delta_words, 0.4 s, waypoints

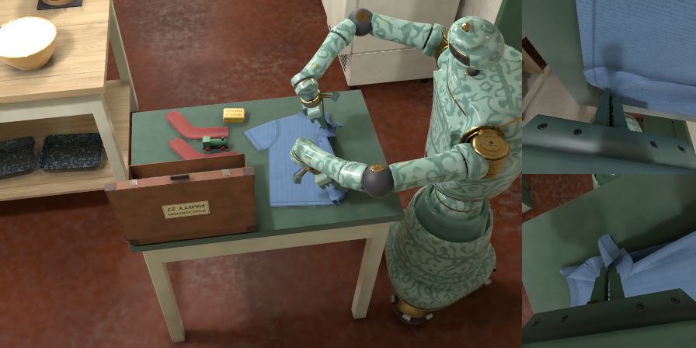R 198 1472 1454, 38 93 0, -3 1 -100, 4. L 234 1498 1196, 60 80 0, 0 0 100, 3. Base. Camera 1542, -1 77 64, 100 2 0

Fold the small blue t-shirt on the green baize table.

R left 19 down 15 away 1 cw 2 open 2 L left 14 down 5 near 1 tipaway 0 close 3 B500500500
